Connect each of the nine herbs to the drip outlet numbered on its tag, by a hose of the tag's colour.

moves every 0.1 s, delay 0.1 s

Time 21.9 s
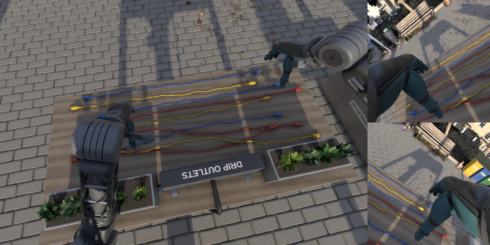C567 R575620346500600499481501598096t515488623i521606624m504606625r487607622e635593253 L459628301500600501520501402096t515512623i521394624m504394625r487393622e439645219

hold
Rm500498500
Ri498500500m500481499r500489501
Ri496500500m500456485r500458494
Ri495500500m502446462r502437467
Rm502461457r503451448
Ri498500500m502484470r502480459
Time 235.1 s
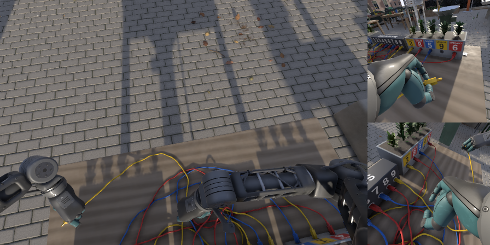C567 R511667239527594482405523477014t517526606i517567608m506544575r490540566e608624259 L405673234478592469417499556002t517466606i519442607m506455562r490457556e364585201

R529473551504489507500 L520507459500472499500
R529472550504489508500 L519511462500474500500
R531472549504489508500 L517514467500477500500t503484491i503515492
R533471548503489508500 L514515471500480500500t503485492i503514493
R536470545503488508500 L512515474500483500500t503487493i503512494
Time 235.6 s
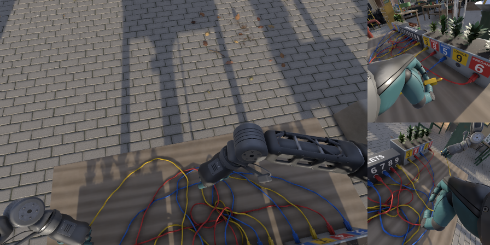C567 R526653265516598493409512461014t517526606i517567608m506544575r490540566e624604261 L415678215494593463401500514002t517466606i518442608m506455562r490457556e363575183

R538469543503487509500 L512515476500484500500t502492495i502508496r500499499
R540468540503486509500 L512515476500484499500r500499500
R537469537502487509500 L511515476500484500500i496509496
R524480524502492506500 L509518477500488500500i499509496
R509493509 L507519480501492500500
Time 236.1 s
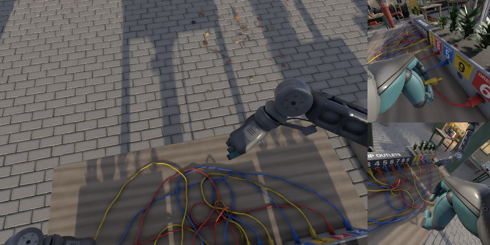C567 R544637286501600500418500442014t517526606i517567608m506544575r490540566e635588255 L421686202505592462401499486003t518466606i518442608m506455562r490456556e364571178

R501500500500499500500 L504513487
hold
L500500500500500500500
hold
hold
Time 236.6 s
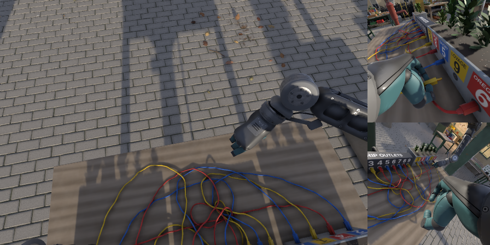C567 R545637287500600500419500441014t517526606i517567608m506544575r490540566e636587254 L423691198507593463402500481003t518466606i518442609m506455562r490456556e364572178

L501505492501500500500
L502509484503499500500
L503508480
L503503482
L503501487
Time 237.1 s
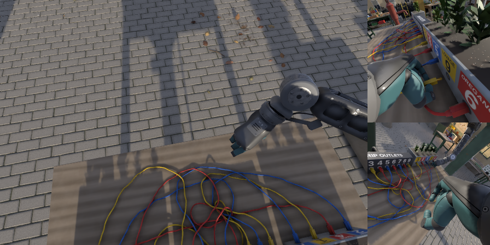C567 R545637287500600500419500441014t517526606i517567608m506544575r490540566e636587254 L423693192507594466402500480003t518466606i518442609m506455562r490456556e364572177

L502500490
L502500491
L502499492
L501500495
L501500496499500500500t501490495i502511494
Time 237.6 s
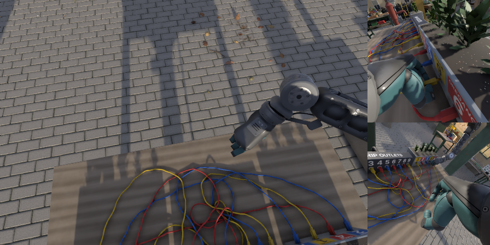C567 R545637287500600500419500441014t517526606i517567608m506544575r490540566e636587254 L424693188507594466402500480003t518466606i518441609m506455562r490456556e364571176

Lt502488494i503513493
Lt502487493i503514492
Lt503485492i502516491
Lt503483491i500517490
Lt504481489i504518489
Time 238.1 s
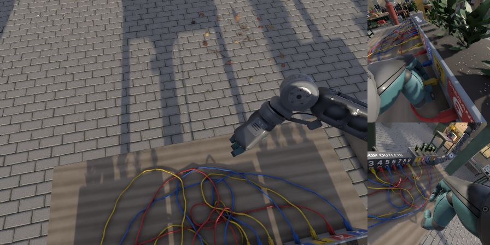C567 R545637287500600500419500441014t517526606i517567608m506544575r490540566e636587254 L425693188507594465402500480002t517466606i518442608m506455562r490456556e364571176

L500500495500498500500t505475483i506523483r500501500
L500501491499495500500t505474482i506524482
L500501488499494499500t505474482
L501501486498496499500
L501500483497494499500
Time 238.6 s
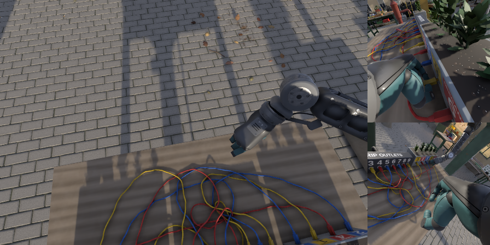C567 R545637287500600500419500441014t517526606i517567608m506544575r490540566e636587254 L424694186510593466403501474001t517465605i518442607m506455562r490457556e364570175

Re500500500 L502500476496491499500e502496492
L502500474496492499500t505475483i506525481
L502499475497496499500
Lt507477485i506526481
L501500480498499499500
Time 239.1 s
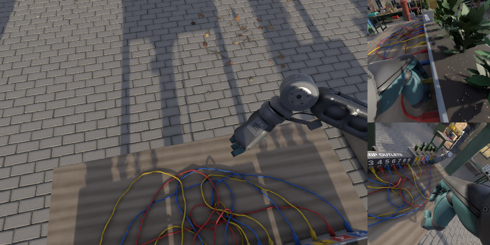C566 R545637287500600500419500441014t517526606i517567608m506544575r490540566e636587253 L424694183514592464407500464000t512462603i518440608m506455562r490457556e365569173

L501501480
L502501480498499500500
L503500479
L503499479t509479488
L503499479498500499500
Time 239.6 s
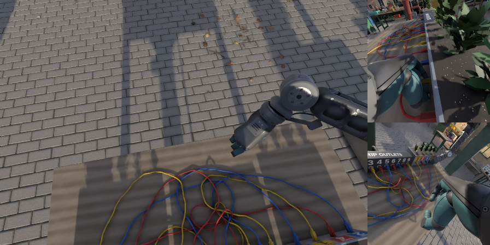C566 R545637287500600500419500441014t517526606i517567608m506544575r490540566e636587253 L424694182514592464407499462000t511461602i518440608m506455562r490457556e365569173

hold
hold
L500499494499500499500
L498500506500500500500
L498500507
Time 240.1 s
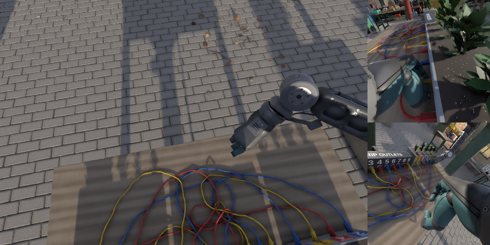C566 R545637287500600500419500441014t517526606i517567608m506544575r490540566e636587254 L424694183515592463408499461000t511462603i518440608m506455562r490457556e365569173

L498500506
hold
hold
L498500504t508478486
L498499504t507486493i504518487m500501503r500501502
L497494505t505502501i500500497m500502507r500501505
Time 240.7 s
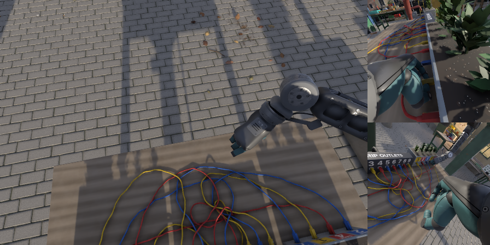C567 R545637287500600500419500441014t517526606i517567608m506544575r490540566e636587254 L424694184514592463408499462000t513463603i519441608m506455563r490457556e365569174

L496487508t503514503i498486499m500500508r500501507
L494476515t503517503i498484499m500499507r500500507
L492469522i498486500m500500505r500501505
L492468536t500506500i499495500r500501503
L491471550i500500501
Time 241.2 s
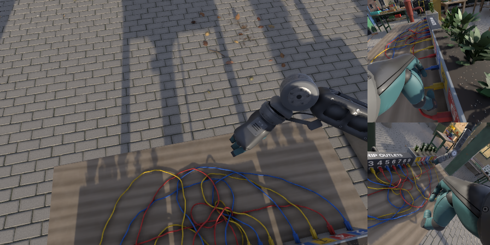C567 R545637287500600500419500441014t517526606i517567608m506544575r490540566e636587254 L422684191514592464408499462024t516480607i516424607m506456573r490459565e366562170

L489473560i500502500
L488474562i500501500
L490469556
L493465546
L496475527
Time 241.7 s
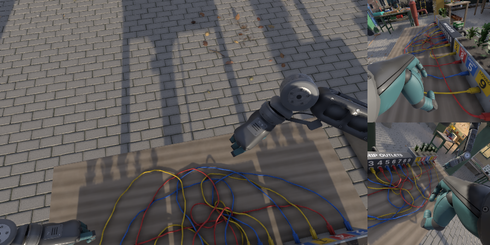C567 R545637287500600500419500441014t517526606i517567608m506544575r490540566e636587254 L417668220514592464408499461025t516481607i516425608m506457574r490460566e366562171

L499490510
hold
hold
hold
hold
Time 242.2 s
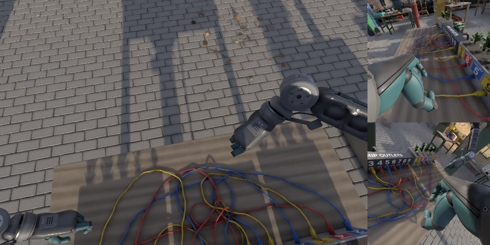C567 R545637287500600500419500441014t517526606i517567608m506544575r490540566e636587254 L417664224515592464408499461025t516481607i516425608m506457574r490460566e366562171

hold
hold
hold
hold
hold
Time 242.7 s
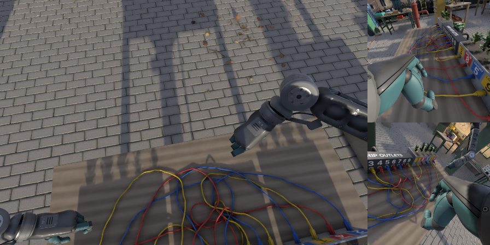C567 R545637287500600500419500441014t517526606i517567608m506544575r490540566e636587254 L417664224515592464408499461025t516481607i516425608m506457574r490460566e366562171

done
